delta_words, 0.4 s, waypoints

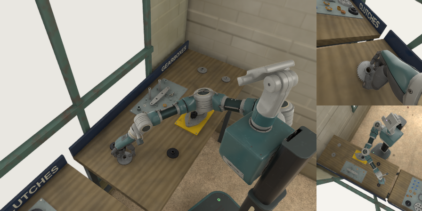R -167 1079 654, 2 97 -24, -100 0 -9, 23, tips 17 21 106, 17 73 108, 7 44 74, -10 40 66, -21 39 60. Base. Camera 1091, 0 73 68, 100 0 0

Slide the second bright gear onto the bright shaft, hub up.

R down 9 tipaway 0 close 1t500503500i500498500m500500500r500500500l500500500 B500500500
